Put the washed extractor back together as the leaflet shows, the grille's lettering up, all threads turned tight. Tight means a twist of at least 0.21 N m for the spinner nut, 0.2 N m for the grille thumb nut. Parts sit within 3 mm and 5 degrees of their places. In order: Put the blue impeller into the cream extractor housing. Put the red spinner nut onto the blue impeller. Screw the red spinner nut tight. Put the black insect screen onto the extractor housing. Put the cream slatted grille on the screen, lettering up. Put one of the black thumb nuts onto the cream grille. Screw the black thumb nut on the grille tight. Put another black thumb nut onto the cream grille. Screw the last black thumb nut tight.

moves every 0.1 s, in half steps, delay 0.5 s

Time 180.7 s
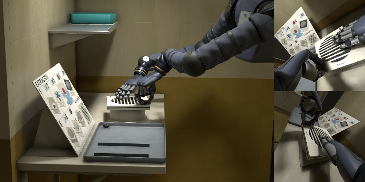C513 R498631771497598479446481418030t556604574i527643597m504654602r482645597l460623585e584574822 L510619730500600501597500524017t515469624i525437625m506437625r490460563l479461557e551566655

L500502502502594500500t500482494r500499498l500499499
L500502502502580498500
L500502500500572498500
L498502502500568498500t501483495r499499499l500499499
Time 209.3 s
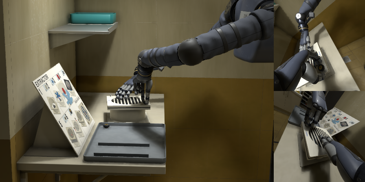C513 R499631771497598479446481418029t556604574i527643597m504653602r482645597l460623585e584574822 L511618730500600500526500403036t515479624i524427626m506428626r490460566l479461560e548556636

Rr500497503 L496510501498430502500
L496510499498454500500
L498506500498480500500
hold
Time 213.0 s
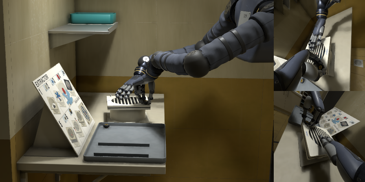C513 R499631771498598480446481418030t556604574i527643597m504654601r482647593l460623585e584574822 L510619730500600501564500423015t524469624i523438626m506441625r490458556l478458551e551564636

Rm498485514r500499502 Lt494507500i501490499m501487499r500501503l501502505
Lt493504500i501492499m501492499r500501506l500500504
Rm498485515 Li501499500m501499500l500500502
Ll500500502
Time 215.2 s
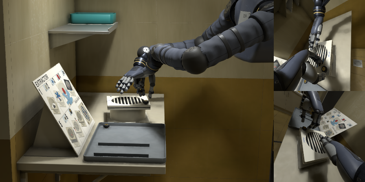C513 R499621771501599483445486417027t556604574i527643597m504649607r482645598l460623585e584569826 L510612731501600501564500423036t515479624i524428625m507428625r490460566l478460559e550560635

hold
hold
hold
Rt512490506i500495506m500497503r500498502
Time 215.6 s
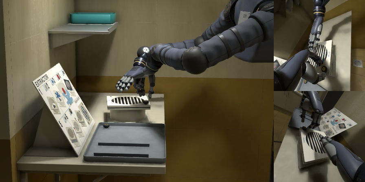C513 R499621771501599483445486417029t556604574i527643597m504653602r482646596l460623585e584569826 L511612730501600501563500423036t515479624i524428625m507428625r490460566l478460559e550560634

Rt523464522i499485515m501486512r501475518l501491509
Rt512434540i498471523m502473519r504424517l507454519
Rt476413544i497470520m502461518r507402481l516423498
Rt445417530i498479512m501470512r507425452l516430469
Rt449448512i499488505m500480504r504469455l519465458
Rt464468499i500495502l509494476
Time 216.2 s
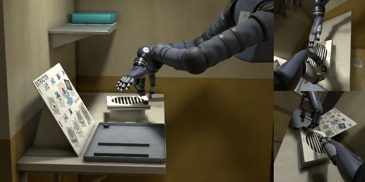C513 R499621771501599483445486417035t567594581i526638603m504649606r482639603l460621587e584569826 L511612730501600501564500423036t515479624i524428625m507428625r490460566l478460559e550560634

Rt488486496r500499493l502499491
R500496500t492502499i500492501m500495500r500500496l500500496 L502498500
R500474498t496512501i500484501m500487500 L511494496503500505500
R500452490502500500500t497515502i500485501m500487501 L520490490507500507500
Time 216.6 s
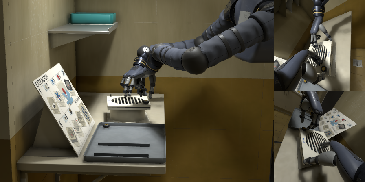C513 R499621771501599483445486417094t532500626i524608623m506610625r490540574l478540570e583568826 L511612730501600501564500423036t515479624i524428625m507428625r490460566l478460559e550560634

R494446458510504502500i500487500m500487500 L532488484511500508500e514508462
R489456422518506502500t500506500i500487500m500488500 L536484481512498511500
R483468401522510502500t500503500i500488500m500488500 L538488481512498511500
R480478398522512500500t500505499i500488500m500488500 L538492481512498511500
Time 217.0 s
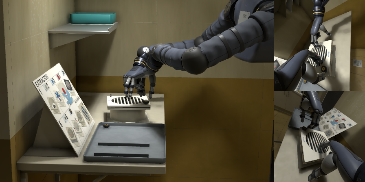C513 R499619771501598483445486417091t516493624i524598625m506601625r490540567l479539560e583568826 L511611730499600501564501423036t515479624i524428625m507428625r490460566l478460559e550561634

R475484399521514498500t500509499i500495500m500488500 L536496483512498511500
R469488402517518497500t500510500i500495500m500493500 L538500485514498511500
R462494403513522495500t500511500i500497500m500495500 L538502485514500511500
R458500404511524494500t500501500i500499500m500499500 L538504483512500511500
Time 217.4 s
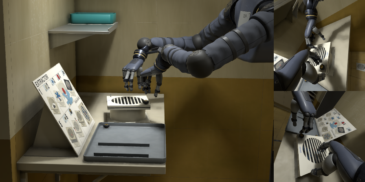C513 R497610758500600494442495419063t515505625i524580625m506585625r490540566l478539560e576567823 L518609727492599509564512424036t515479624i524428625m507428625r490460566l478460559e555564625

R453508409509524496500t500499500i500499500m500498500r500500499 L536506481512498511500
R450518414505526497500t500502500i500499500 L536508481512498511500
R448530422500526500500t500505500 L538510483514498511500
R447542428495526505500t500506500 L540514484514498511500e557530471
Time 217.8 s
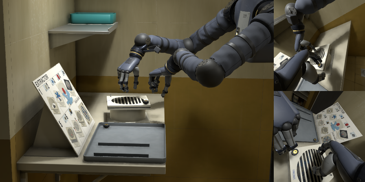C513 R491607737503600507432507427044t515515625i524573625m506574625r490540566l478539560e561571807 L526608724483597519563525427036t515479624i524428625m507428625r490460566l478460559e563570617

R447556438490524510500t500502500m500499500 L538518483512498511500
R453566450485520513500t500501500i500499500 L536520485512498511500
R467562469487514512500t500502500 L529518487511500508500
R482550486493508507500 L522514492507500507500
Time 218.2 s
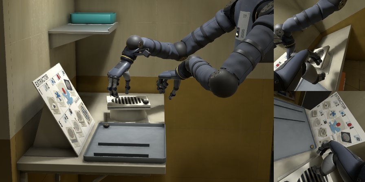C513 R480611718507599510420512442040t515517625i524572625m506572625r490540566l478539560e550573786 L534609721475593528561537430036t515479624i524428625m507428625r490460566l478460559e574578610

R493530496497504504500 L511506496
Ri500501500
L500500500
hold
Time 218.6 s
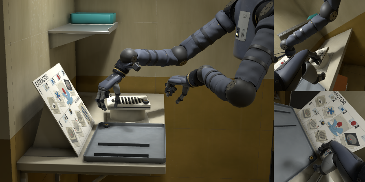C513 R471623707502600501411502454036t515520625i524571625m506571625r490540566l478539559e550577773 L541613718468588535559548435036t515479624i524428625m507428625r490460566l478460559e586583605

hold
R500504500500510500500
R500508502500520500500
R500512500500528500500
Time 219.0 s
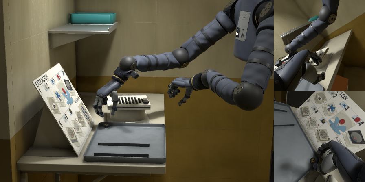C513 R470627706500600500411500455035t515522625i524571625m506571625r490540566l478539559e550578771 L542614717466587536558550435036t515479624i524428625m507428625r490460566l478460559e589584605

R500514500500534500500
R502516500500538500500
R502514500500540500500
R500516500502538502500
R500520500502532502500e502502472
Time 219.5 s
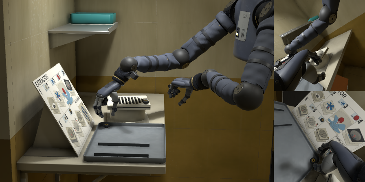C513 R469628706500600500407500464035t515522625i524572625m506571625r490540566l478539559e551580769 L542614717466587536558549435036t515479624i524428625m507428625r490460566l478460559e589584605

R500526500500522500500
R500530500500512500500
R500530500
R500522500
